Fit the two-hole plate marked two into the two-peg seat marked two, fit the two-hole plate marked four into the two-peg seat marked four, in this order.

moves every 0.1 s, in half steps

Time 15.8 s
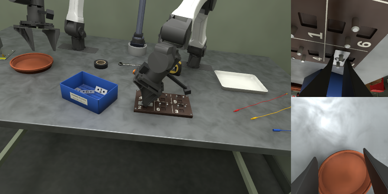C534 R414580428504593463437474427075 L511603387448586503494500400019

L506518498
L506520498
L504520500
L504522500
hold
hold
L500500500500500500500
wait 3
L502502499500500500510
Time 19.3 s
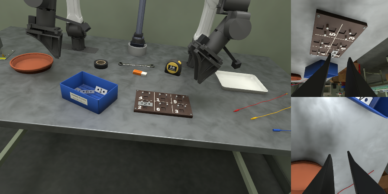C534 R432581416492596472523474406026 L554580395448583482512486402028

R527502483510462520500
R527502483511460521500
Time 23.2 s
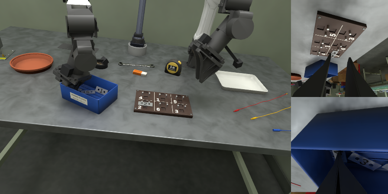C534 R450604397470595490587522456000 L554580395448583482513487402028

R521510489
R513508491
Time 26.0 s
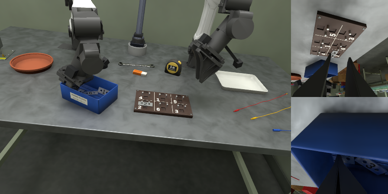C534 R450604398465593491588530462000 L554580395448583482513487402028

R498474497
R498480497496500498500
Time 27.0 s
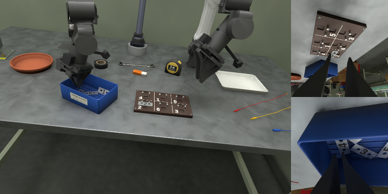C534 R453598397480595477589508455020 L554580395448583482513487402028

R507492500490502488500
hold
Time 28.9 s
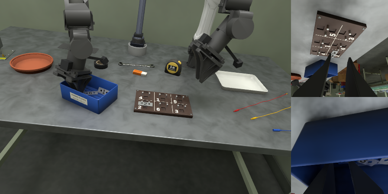C534 R452604397485595473589502455019 L554580395448583482513487402028

hold
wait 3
R500492500500500500500
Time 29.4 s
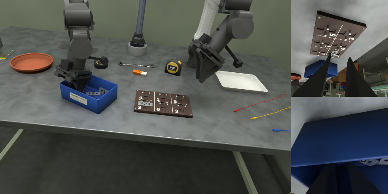C534 R452604397484595473589502455019 L554580395448583482513486402028

R501466497
R503440498500498500500
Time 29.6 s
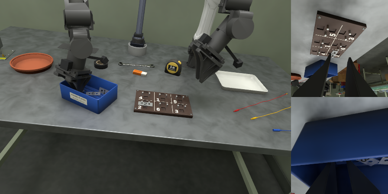C534 R452603397484595474589502455019 L554580395448583482513486402028

R512418497497494499500
R522412498494484499500
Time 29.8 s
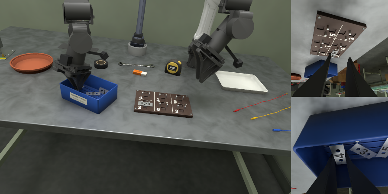C534 R453597397484595474590503456019 L554580395448583482513486402028

R533418500493472497500
R542440499493462497500
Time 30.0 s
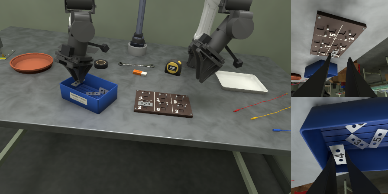C534 R455590397487595471592502462019 L554580395448583482513486402028

R544462498493458497500
R544480502494458499500
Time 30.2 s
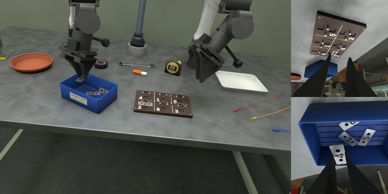C534 R459587397491594468596500473019 L554580395448583482513486402028

R545490507496456500500
R546498506497456499500
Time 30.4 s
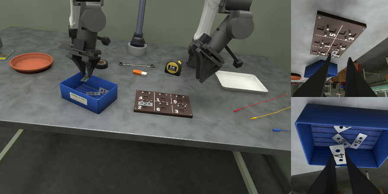C534 R463586397495594467599500485019 L554580395448583482513486402028

R546504506497456499500
R546500501496456498500
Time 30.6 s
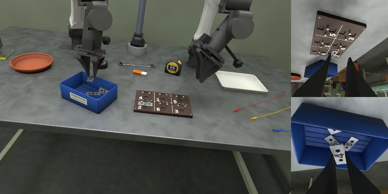C534 R467586397499594466600500498019 L554580395448583482513486402028

R548496498493456497500
R548496498496456498500
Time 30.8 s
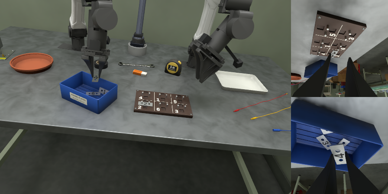C534 R470586397505593464599499511019 L554580395448583482513486402028

R549496499496456498500
R548496500496456498500
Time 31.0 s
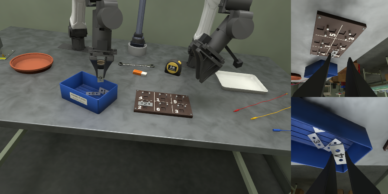C534 R474586397509593465597499524019 L554580395448583482513486402028

R547498503494456499500
R547498503494456499500
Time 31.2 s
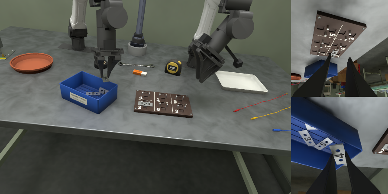C534 R478586398514593465593499536019 L554580395448583482513486402028

R549500502494456499500
R547500503497456499500
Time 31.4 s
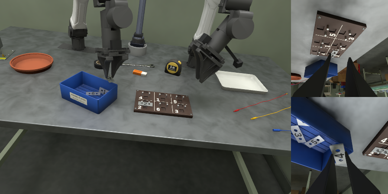C534 R482585398519592466588500548019 L554580395448583482513486402028

R545500504497456499500
R545498504497456499500
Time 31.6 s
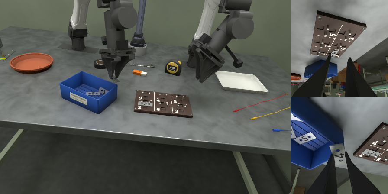C534 R486585398523592468581500559019 L554580395448583482513486402028

R545498507497456499500
R546498506497456499500
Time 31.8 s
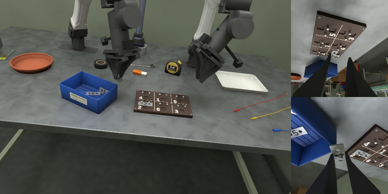C534 R489585399528591470573500568019 L554580395448583482513486402028

R546500506497456499500
R545500504497456499500
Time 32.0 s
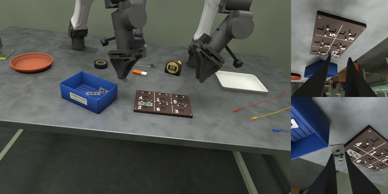C534 R493585399531591473564501577019 L554580395448583482513486402028

R544500505498454501500
R544498505498454501500
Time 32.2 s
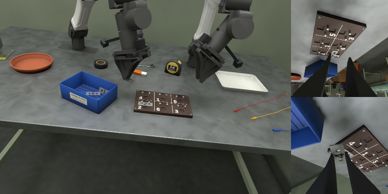C534 R497585399535591476553502585019 L554580395448583482513486402028

R546498506497456499500
R545500507497456499500
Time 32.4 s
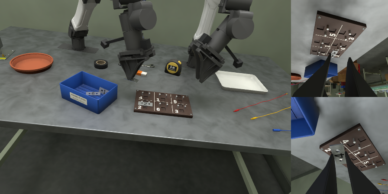C534 R500584399537591479544502590019 L554580395448583482513486402028

R545504507497456499500
R545508507498456501500
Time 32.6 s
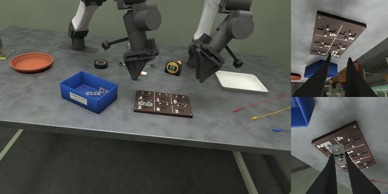C534 R504584400540590484529504595019 L554580395448583482513486402028

R544512505499458503500
R539522506502464503500
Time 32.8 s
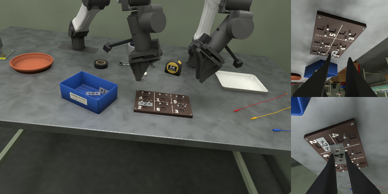C534 R508585400541590489517504598019 L554580395448583482513486402028

R532530506506470506500
R519542507508480509500
